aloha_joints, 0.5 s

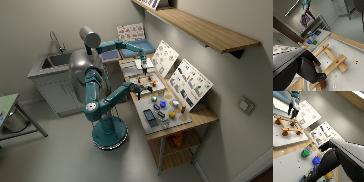R joints 114 101 -109 135 71 -45 21, 403 -345 1072, 19 7 -98, 92 33 21, 96, tips 15 -12 123, 21 106 124, 4 106 125. L joints 92 25 -96 74 117 -55 -51, 525 43 1001, 0 -1 -100, -1 100 -1, 19, tips 15 -23 124, 15 -71 126, 6 -44 74. Torso joints 353. Base. Camera 169 -1118 1832, 16 73 -66, 96 -27 -6
[1.604, 0.432, -1.670, 1.295, 2.046, -0.964, -0.887, 0.20, 0.015, -0.023, 0.124, 0.015, -0.071, 0.126, 0.006, -0.044, 0.074, 1.987, 1.756, -1.905, 2.353, 1.240, -0.785, 0.375, 1.00, 0.015, -0.012, 0.123, 0.021, 0.106, 0.124, 0.004, 0.106, 0.125, 0.353, 0.000, 0.000, 0.000]

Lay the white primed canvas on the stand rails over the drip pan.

[1.637, 0.438, -1.662, 1.307, 2.058, -0.992, -0.865, 0.20, 0.015, -0.023, 0.124, 0.015, -0.071, 0.126, 0.006, -0.044, 0.074, 1.986, 1.756, -1.906, 2.353, 1.237, -0.783, 0.375, 1.00, 0.015, -0.012, 0.123, 0.021, 0.106, 0.124, 0.004, 0.106, 0.125, 0.353, 0.000, 0.000, 0.000]
